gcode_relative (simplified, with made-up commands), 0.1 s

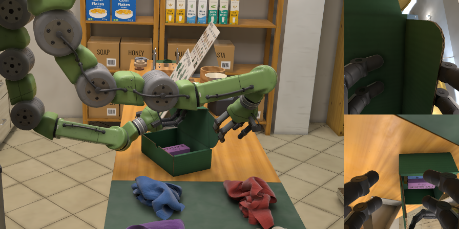R 633 -201 1011, 0 54 -84, -100 1 0, 52, tips 19 -34 147, 18 34 146, -18 34 146, -18 -34 147. L 593 50 1038, 93 -1 37, -37 0 93, 53, tips 18 38 146, 18 -30 147, -18 -30 147, -18 32 146. Base. Camera -312 -1418 1592, 49 81 -33, 86 -50 3

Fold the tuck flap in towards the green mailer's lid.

T1 G91 G1 X0.0 Y0.0 Z0.0 A0.0 B0.0 C0.0 S52.9
T2 G91 G1 X-11.5 Y0.9 Z-1.4 A0.0 B2.2 C0.0 S36.6
T2 M100 (thumb) -0.5 -6.0 -0.9
T2 M100 (index) 0.0 12.6 -4.0
T2 M100 (middle) 0.0 12.1 -3.5
T2 M100 (ring) 0.0 -10.9 -3.0
